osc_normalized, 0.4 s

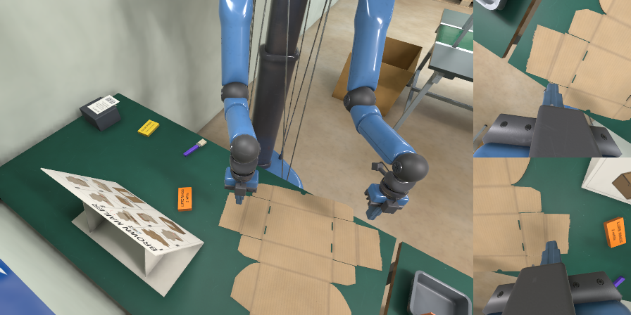R 546 -197 129, 9 -1 -100, -14 -99 0, 0. L 605 218 129, 8 -1 -100, -14 -99 0, 0. Base. Camera 951 -257 841, -63 6 -78, 4 100 5

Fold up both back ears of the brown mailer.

[0.000, 0.000, 0.000, 0.000, 0.000, 0.000, 0.99, 0.000, 0.000, 0.000, 0.000, 0.000, 0.000, 0.99, 0.374, 0.196, -0.110]
